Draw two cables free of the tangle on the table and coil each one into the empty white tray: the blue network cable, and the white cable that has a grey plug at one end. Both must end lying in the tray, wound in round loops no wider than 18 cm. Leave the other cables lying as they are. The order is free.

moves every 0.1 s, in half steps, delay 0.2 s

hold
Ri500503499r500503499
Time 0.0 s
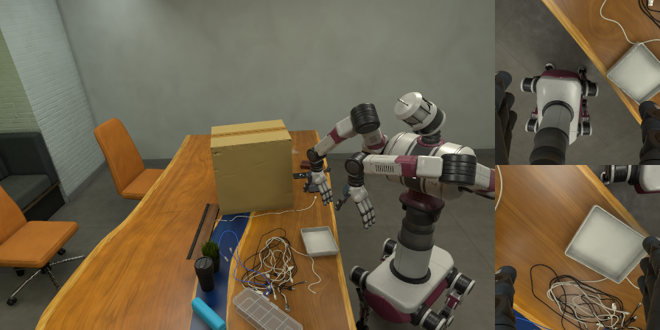C527 R569731604500600500563500422126t500425645i523574647m500574647r477574647e608618562 L591706525500600500437500577126t500576645i523426647m500426647r477426647e655635479

Ri500511495r500511495
Ri500517491r500517491
Ri500520489r500520489
hold
Ri500513491r500513491
hold
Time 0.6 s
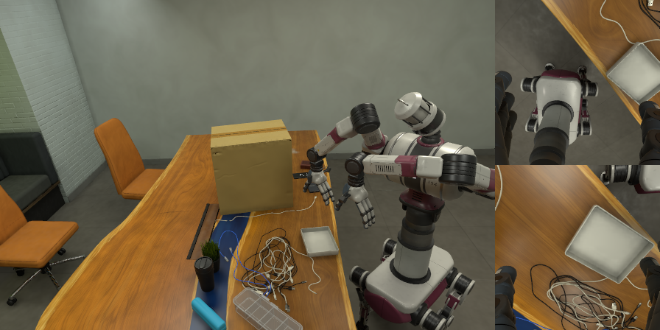C527 R569731604500600500563500422126t500425645i523589640m500574647r477589640e608618562 L591706525500600500437500577126t500576645i523426647m500426647r477426647e655635479

hold
R496500500500502500500t500501500i500504496m500499500r500504496 L502500498500498500500
R478496495498514502500t500509500m500491500e494496510 L507500488500490500500
R455492488496528504500t500512500m500488500e485492519 L513500477500478500500
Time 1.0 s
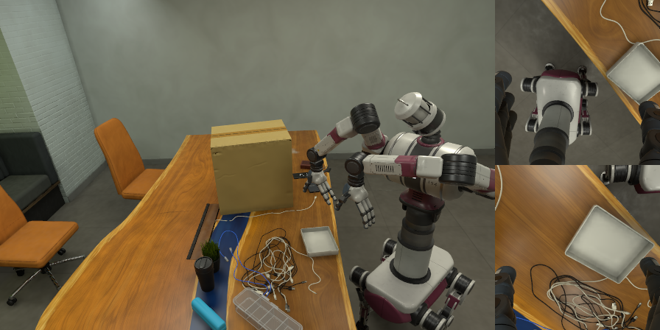C527 R569731604500600500563500422126t500424645i523599632m500574647r477599632e608618562 L591706525500600500437500577126t500576645i523426647m500426647r477426647e655635479

R425486480494546506500t500511500m500489500e475494523 L522500463500462500500
R403482473494560506500t500509499m500490499e470512507 L530500453500452500500
R393482471494566506500t500508499m500489499 L532500449500448500500
R391482471494566506500t500507500m500489500 L532500447500448500500
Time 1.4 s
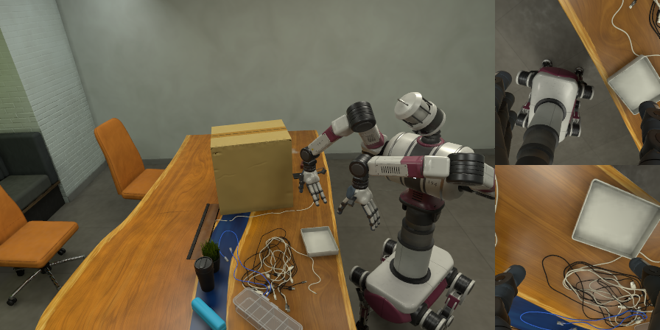C527 R559730602497600498546499411110t500435645i523599633m500562647r477599633e605617565 L594706520500600500425500566126t500576645i523426647m500426647r477426647e659633476

R389480471494566506500t500506500m500488500 L532500447500448498500
R389480471494568506500t500507500m500487495 L532500449500448498500
R389482471496568506500t500508500m500488492 L532500447500448498500
R389482471496566504500t500509500m500487486 L532500447500448500500
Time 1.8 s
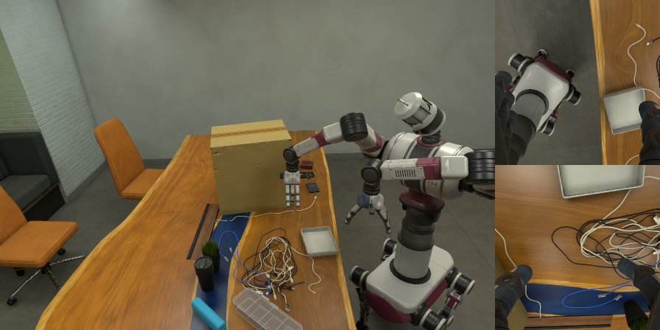C527 R533725595492600496493495400087t500443645i523599633m500548647r477599633e597626561 L602706507500600500404500528126t500576645i523426647m500426647r477426647e668630469

R391482471498566506500t500509499m500488488 L532500447500448500500
R391482471498568508500t500509496m500489491 L532498449500448498500
R391480469500568508500t500509493m500490497 L532500449500448498500
R389480469500566508500t500509490m500494499 L532500447498448500500
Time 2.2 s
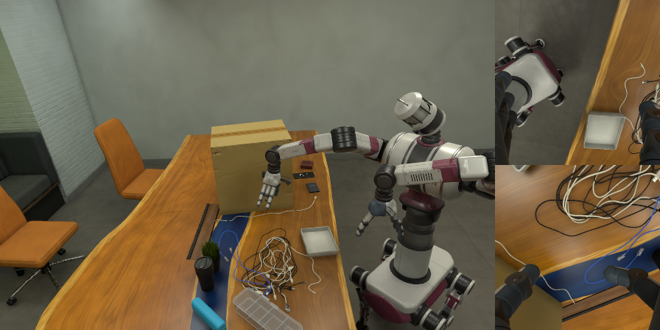C527 R509721589488599500446493416062t500452645i523599633m500531633r477599633e588638560 L609706496500600500401500489126t500576645i523426647m500426647r477426647e678627464

R389482469501566512500t500513487m500495500 L532500447498448500500
R395484471501564514500t500511490m500495500 L530500451500450498500
R415486476501552512500t500509493 L526500459500460498500
R437492483500538510500t500507497 L517500471500472498500
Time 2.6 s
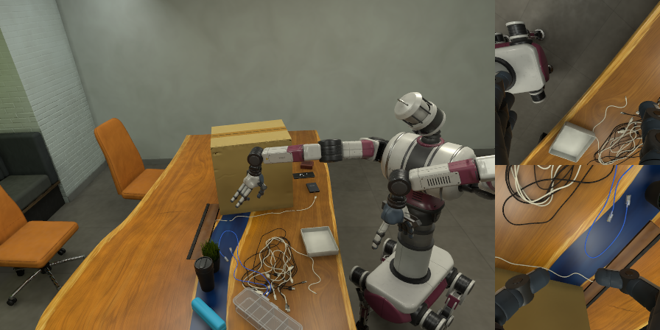C527 R486717583484598508413490451040t500465634i523599633m500523631r477599633e576652565 L616706485499600500412499452126t500576645i523426647m500426647r477426647e687624461

R466496490500520508500t500506500 L511498484500484500500
Rt500507501
R498498498t500506499i500503497m500495498r500503497
Rt500503500i500504496m500500499r500504496
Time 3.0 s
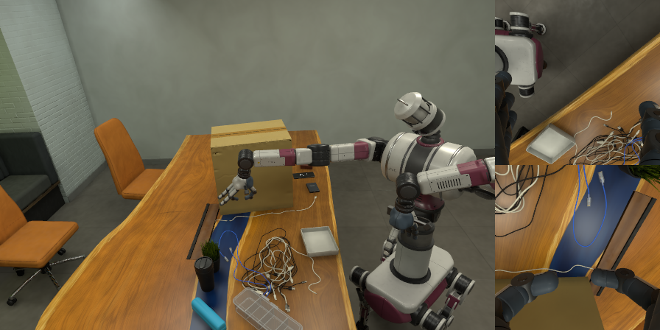C527 R475715581481597513405485473029t500474629i523599633m500520631r477599633e566662577 L619706480500600500423500437126t500576645i523426647m500426647r477426647e692623459

Rt500502499i500503497m500495498r500503497
Rt500501500i500504496m500502501r500504496 L500502502
R500508500 L500508500
R500522500500500498500i500507494r500507494e496522490 L498520498500500498500e494516498
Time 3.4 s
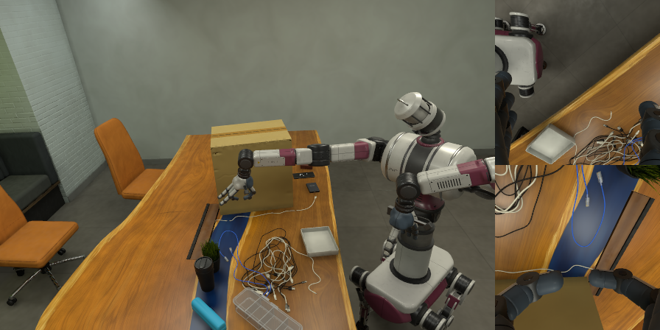C527 R475715580480597513405484473022t500478629i523598633m500517629r477598633e566661576 L619706480500600500423500437126t500576645i523426647m500426647r477426647e692623459

R498536500e497536478 L498532498e492530492
R496546498i500504496r500504496e498544466 L496544498e493542486
R498548496e498544462 L498548498e493544482
R502556500502502500500e498548462 L500554500502500498500e489546479
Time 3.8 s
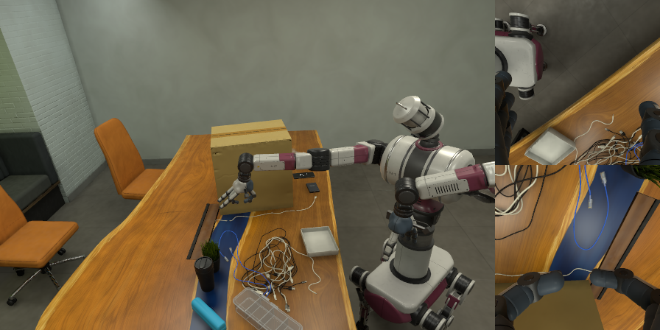C527 R475721580481597513405485473023t500478629i523602629m500519631r477602629e565666574 L618711479501600500423501437126t500576645i523426647m500426647r477426647e691627458

R500548500i500503497r500503497e496542466 L498546500e491540484
R498544500502500498500i500504496r500504496e494540468 L498542498e493538484
R498542500i500504496r500504496e494540466 L500542498e493540482
R500542498i500504496r500504496e494540462 L500540500e493540480
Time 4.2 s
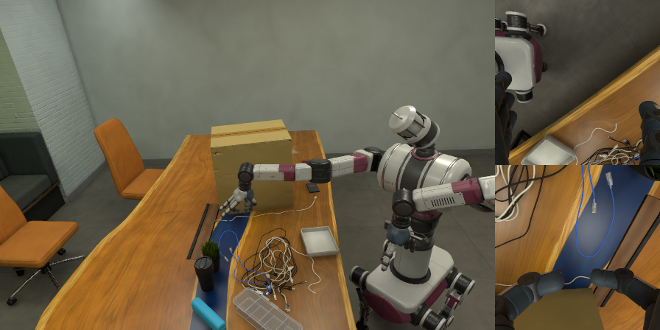C527 R474732580482597514405486473023t500478629i523599632m500519631r477599632e565676566 L618722479502600501423502437126t500576645i523426647m500426647r477426647e688636455

R500542498i500504496r500504496e494540462 L498540500e491540480
R500540500i500504496r500504496e494540464 L500540500e491538480
R500540502e492538466 L500538500e491538480
R500538500e490538465 L500538500502500498500e491538480
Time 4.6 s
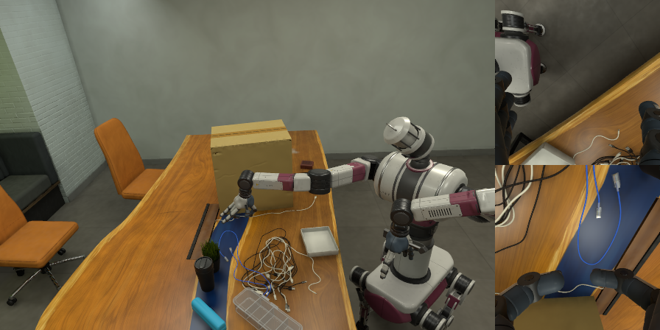C527 R474740580482597514405487473023t500478629i523599633m500520631r477599633e563684558 L618730479502600501423502437126t500576645i523426647m500426647r477426647e687645450

R500536500e490538465 L500536500e489540479
R500538500i500504496r500504496e490540465 L500538500e491540480
R500536500e490540465 L500536500e491540480
R500538500e488542465 L500538500e491542478
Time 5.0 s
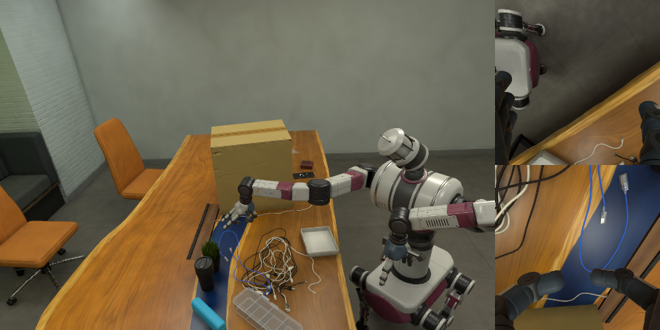C527 R474750580482597514405487473023t500478629i523599633m500520631r477599633e561693551 L618739479502600502423503437126t500576645i523426647m500426647r477426647e685653446

R500536500e488542465 L500538500e491544478
R502536502i500504496r500504496e488544467 L502538502498500500500e489552471
R502532500e487542469 L502534502e490562463
R502532500e487540471 L502534500500500502500e488574455
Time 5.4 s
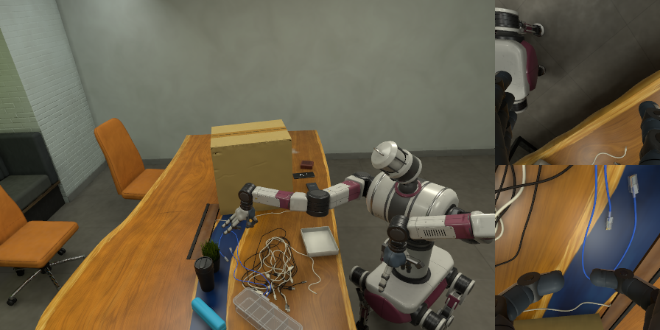C527 R474758580482597514405486473023t500478629i523598633m500520631r477598633e559702543 L618748479502600502423503437126t500576645i523426647m500426647r477426647e682662441

R500528502498500502500e489538473 L502532500500500502500e488574457
R500518502i500504496r500504496e489532475 L502524502498500502500e488564465
R502506502e493520482 L502512504e491544478
R502498500500500502500 L502502502e498518490
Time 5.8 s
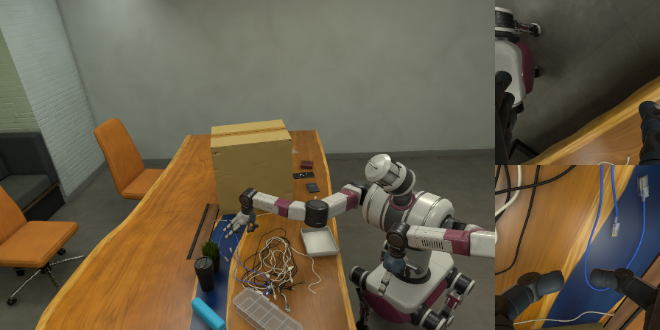C527 R475765580481597513405485473023t500478629i523598633m500520631r477598633e557710537 L619755479501600501423501437126t500576645i523426647m500426647r477426647e680676433

Ri500507494 L502498500500500500500e502502498
R502500502r500504496
R500508500500500498500i500504496
hold
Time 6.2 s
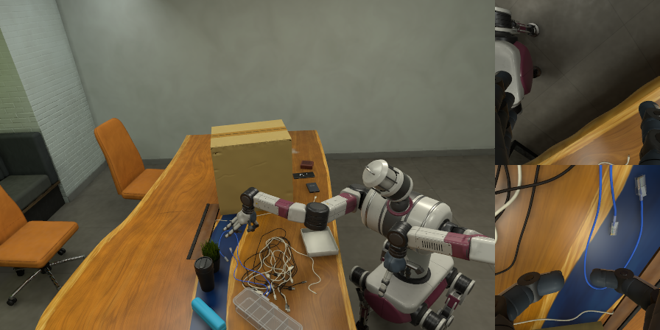C527 R475763581480597513405484473023t500478629i523598633m500520631r477598633e556712534 L619755480500600500423500437126t500576645i523426647m500426647r477426647e680682430

R496504500
R486512497i500503497r500504496
R472528493i500504496
R455540488i500504496
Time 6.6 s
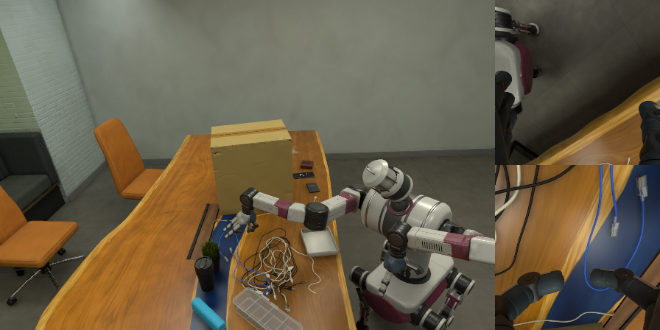C527 R474764580480597513405484473023t500478629i523599633m500520631r477597634e556712535 L619755480500600500423500437126t500576645i523426647m500426647r477426647e679682430

R445548485i500504496
R441552485500500500500i500504496
R441552485i500504496r500504497
R452552490
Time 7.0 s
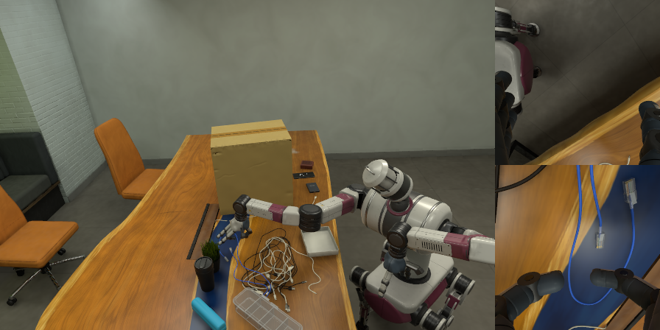C527 R466772578481597513405485473023t500478629i523599633m500520631r477597634e550717539 L619755480500600500423500437126t500576645i523426647m500426647r477426647e679682430

R468550493
R482542495r500504496
R494536498i500504496
R500526500r500504497
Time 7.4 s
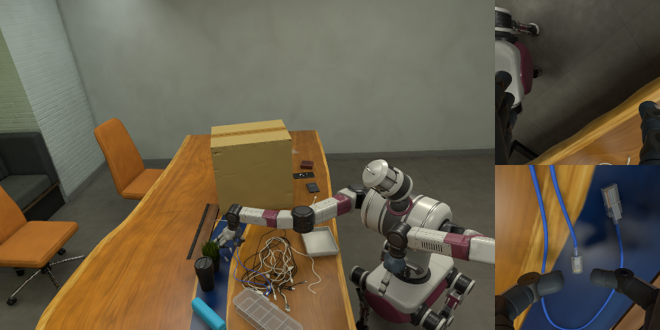C527 R456784576481597513405485473023t500478629i523598633m500520631r477599632e544725547 L619755480500600500423500437126t500576645i523426647m500426647r477426647e679682430

R500516500500500500500
Ri500504496
Rr500501499
Rt500500501m500499500
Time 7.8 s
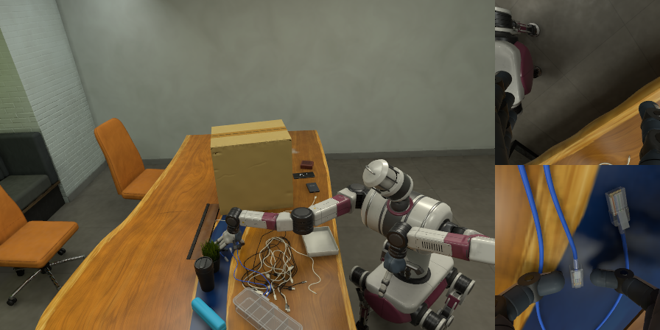C527 R455787576481597513405485473023t500479628i523598633m500520631r477602630e543727548 L619755480500600500423500437126t500576645i523426647m500426647r477426647e679682430

Rt500504501m500495500 L498500500
hold
Rm500495500
Rt500503501m500495500
Rt500503501m500495500
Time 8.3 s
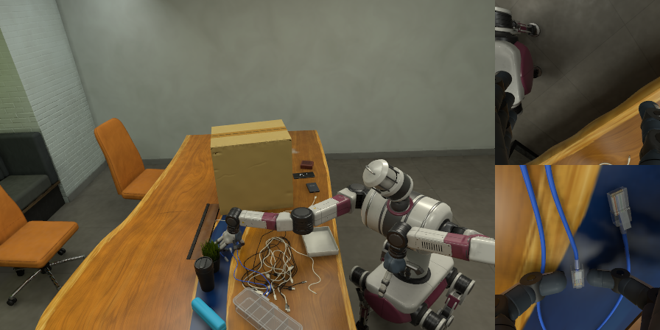C527 R456787576482597513405486473017t500481628i523598633m500516631r477602629e543727548 L619755480500600500423500437126t500576645i523426647m500426647r477426647e679682430

Rt500498501m500495500
Rm500495500
Rt500499501m500499500
Rt500504500i500503497m500494497r500498502
Rt500508498i500500499m500490493r500494505
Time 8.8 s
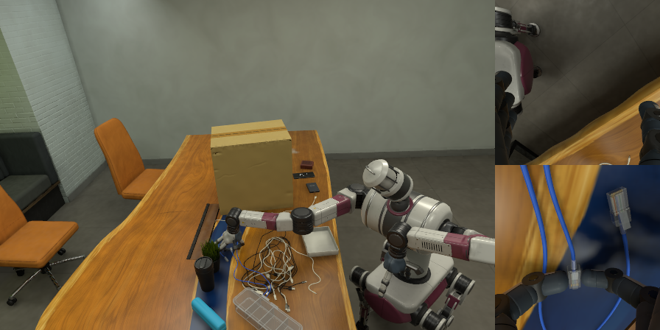C527 R455788576482597513405486473010t500482628i523598633m500511631r477602629e543727548 L619755480500600500423500437126t500576645i523426647m500426647r477426647e679682430

Rt500510496i500497503m500486491
Ri500495503r500494505
Ri500496503r500494505
R498506500i500496503m500487493r500494505
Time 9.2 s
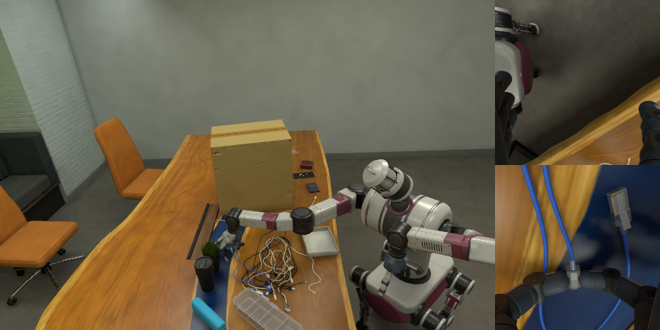C527 R456788576481597513405485473007t500483628i523595636m500508629r477597634e543727548 L619755480500600500423500437126t500576645i523426647m500426647r477426647e679682430

Ri500493504r500493505
Ri500496503
hold
Rt500509496i500497502r500498501e500510502
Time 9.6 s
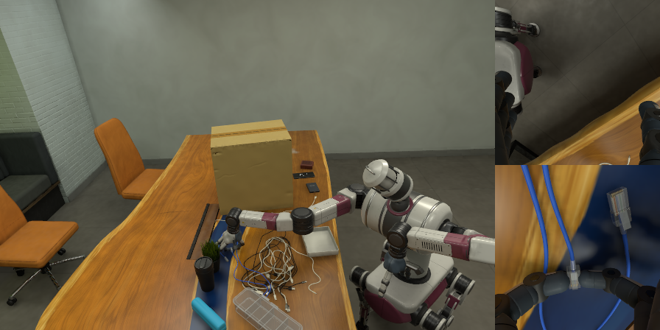C527 R456788576481597513405485473007t500484628i523588640m500508630r477591639e543727548 L619755480500600500423500437126t500576645i523426647m500426647r477426647e679682430

Ri500499500r500497501e500526500
Ri500501499r500497502e500538500
Ri500500499r500496502e500542502
R500500500496498500500i500497502m500486492r500495503e498528504
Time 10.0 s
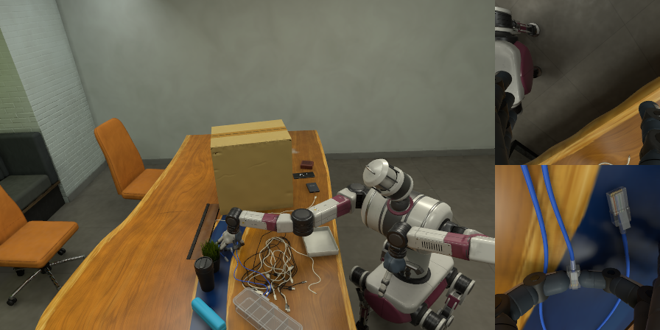C527 R455788576481597513405485473007t500484628i523586642m500508630r477587641e543730548 L619755480500600500423500437126t500576645i523426647m500426647r477426647e679681430

R504486502490494500500i500495503r500498501
R510464504484488499500i500495503r500498501
R522434505480480501500t500507497i500498501m500490494r500498501
R534416508484470505500t500506498i500499500m500491496
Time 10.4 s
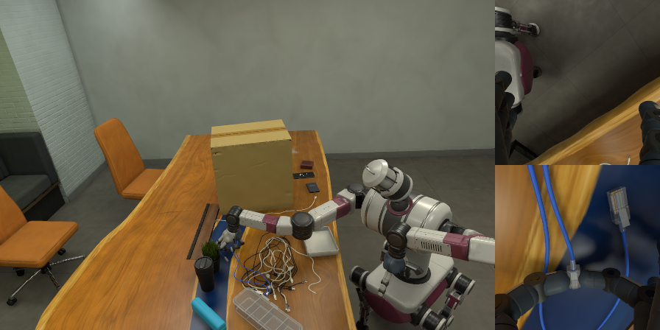C527 R456787576482598510405485472007t500484628i523585642m500508630r477583643e543734548 L619755480500600500423500437126t500576645i523426647m500426647r477426647e679682430

R546408506495462516500t500507497i500499500m500490494
R554404507505454522500t500508496m500489493
R558400503515446527500t500509496i500497501m500487492r500499500e551468444
R552406502523438527500t500509495i500497501m500486491
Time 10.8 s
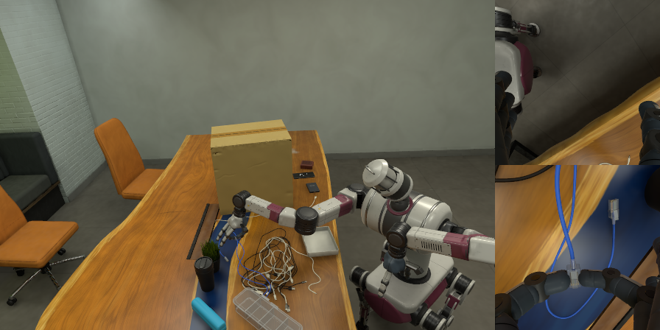C527 R464768577473596495417474451006t500484629i523582644m500508631r477581644e547724543 L619755480500600500423500437126t500576645i523426647m500426647r477426647e679682430

R546414498533430528500i500497501r500499500
R540422494539426528500r500498501
R534428492541424530500r500497501
R528434491541424530500e523510479
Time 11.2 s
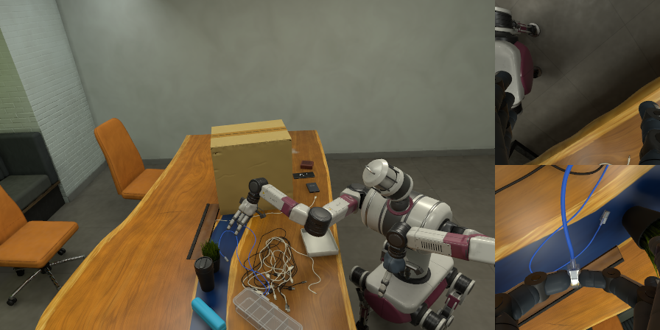C527 R474748577456590495456473415006t500484629i523578645m500509631r477580644e557718532 L619755480500600500423500437126t500576645i523426647m500426647r477426647e679681430

R522438491541424528500e509524488
R518448491537430526500e498526496
R514458491527444521500e498510500
R508474494517464513500e498502502
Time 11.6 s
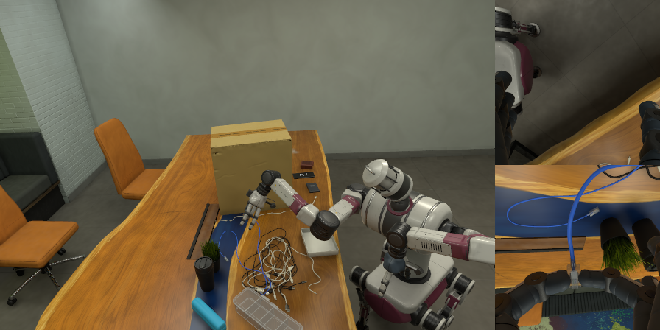C527 R480734575441580491512498401006t500484629i523578645m500509631r477577645e563719527 L619755480500600500423500437126t500576645i523426647m500426647r477426647e679682430

R502488498510484506500
hold
hold
hold
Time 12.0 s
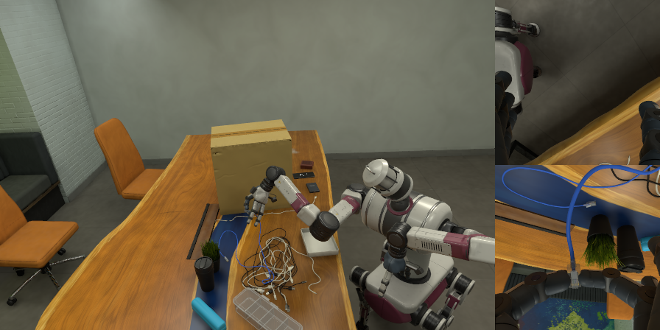C527 R481728574437576487534511406006t500484629i523578645m500509631r477577645e563720527 L619755480500600500423500437126t500576645i523426647m500426647r477426647e679681430

hold
hold
hold
hold
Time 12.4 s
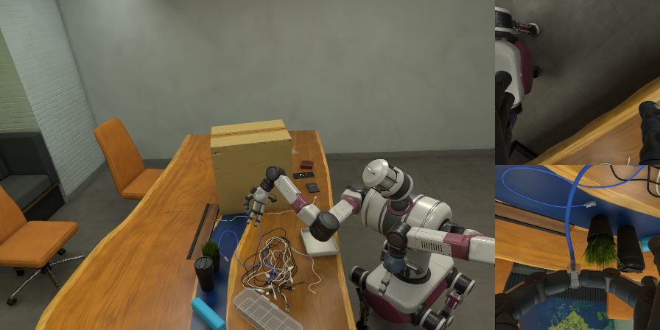C527 R481729574437576487534511406006t500484629i523578645m500509631r477577645e563720527 L619755480500600500423500437126t500576645i523426647m500426647r477426647e679682430

hold
R500496500 L500496500
R502486502498500500500e504484504 L500488500498500502500e506488506
R504476502e510472508 L502480502e509474512
R504468504498500502500m500487492e516464511 L504470502e513462519
R502464502t500506497i500499501m500491495e521460513 L502464502e515456523
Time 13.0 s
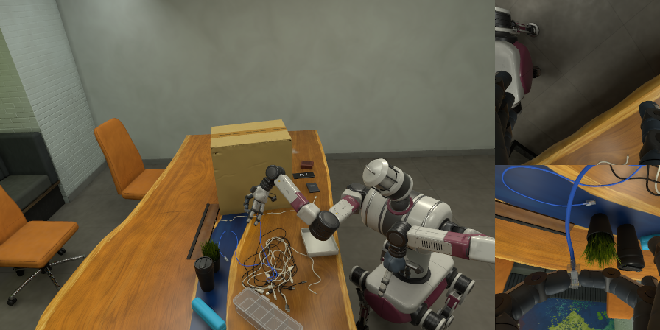C527 R481727574437576486533511406006t500484629i523578645m500509631r477577645e563719527 L619753479499600499423499437126t500576645i523426647m500426647r477426647e680681431

R500458500t500504498m500493496e523454517 L500460500500500502500e517450525
R502448502i500499500e523450521 L502452502e519444529
R504442502500500502500e521452523 L502444502e521440531
R502446502e517458525 L500446500e517444531
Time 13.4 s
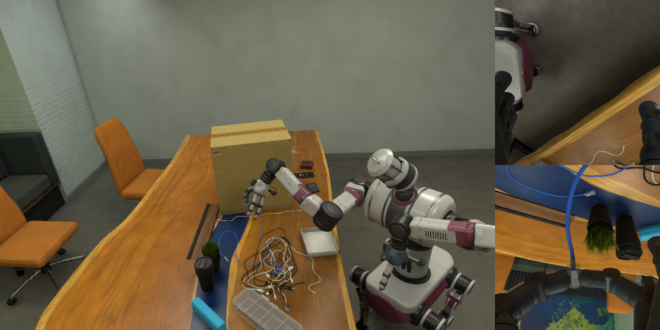C527 R482717574436576485533510406007t500484629i523577646m500509631r477577645e567710530 L619745480498600499423498437126t500576645i523426647m500426647r477426647e683671435

R500456500e517462525 L500454500e515448527
R500456500e521456523 L502456500498500500500e515448527
R502456500e523450523 L502456500e513450527
R502458500e523450523 L500456500e513452527
